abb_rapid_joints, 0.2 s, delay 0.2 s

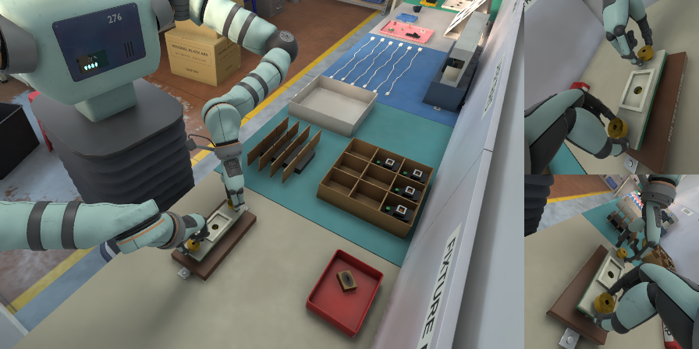R joints 63 51 -69 89 119 -61 -35, 478 -113 68, 0 -1 -100, 0 100 -1, 19, tips 12 18 104, 13 61 105, 6 37 62. L joints 67 40 -78 110 55 -77 92, 456 27 68, -1 -1 -100, -91 41 1, 18, tips 13 -19 104, 13 -62 105, 5 -37 62. Torso joints 275. Base. Camera 817 -309 657, -45 55 -71, 75 66 3
T_ROB_R: MoveAbsJ [63.0,50.6,-68.8,89.1,119.1,-60.6,-35.4], vmax, fine, tool0;
T_ROB_R: g_MoveTo 18.6;
T_ROB_R: Set_thumb [12.1,17.9,104.1];
T_ROB_R: Set_index [12.8,61.4,105.2];
T_ROB_R: Set_middle [5.6,36.7,61.6];
T_ROB_L: MoveAbsJ [66.7,40.1,-78.2,109.9,54.5,-76.8,91.9], vmax, fine, tool0;
T_ROB_L: g_MoveTo 17.6;
T_ROB_L: Set_thumb [12.6,-19.0,104.0];
T_ROB_L: Set_index [13.2,-61.6,105.2];
T_ROB_L: Set_middle [5.5,-36.6,61.8];
Set_torso [274.7];
Set_base [0.0,0.0,0.0];

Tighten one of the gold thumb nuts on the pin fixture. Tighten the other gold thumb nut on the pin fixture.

T_ROB_R: MoveAbsJ [67.1,39.9,-67.1,71.2,140.1,-92.4,-63.2], vmax, fine, tool0;
T_ROB_R: g_MoveTo 11.0;
T_ROB_R: Set_thumb [12.8,21.6,104.1];
T_ROB_R: Set_index [13.4,55.6,105.3];
T_ROB_R: Set_middle [5.6,36.7,62.2];
T_ROB_L: MoveAbsJ [64.3,28.5,-74.0,105.5,65.4,-115.8,136.9], vmax, fine, tool0;
T_ROB_L: g_MoveTo 10.3;
T_ROB_L: Set_thumb [12.8,-23.8,104.0];
T_ROB_L: Set_index [13.2,-55.8,105.3];
T_ROB_L: Set_middle [5.5,-36.8,62.5];
Set_base [-0.1,-0.1,0.0];
